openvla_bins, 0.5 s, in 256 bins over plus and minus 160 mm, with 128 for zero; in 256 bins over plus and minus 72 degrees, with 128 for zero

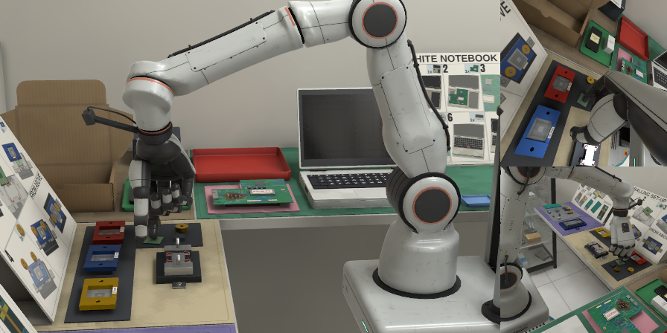R -195 122 1593, -6 100 -3, 12 4 99, 48, tips 21 18 176, 22 113 178, 9 62 106, -14 57 94, -30 55 85. Base. Camera 648, 1 -95 -31

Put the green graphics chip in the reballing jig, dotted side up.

136 108 143 152 129 125 59 129 137 115 129 116 111 128 128 128 128 128 128 128 128 128 128 128 128
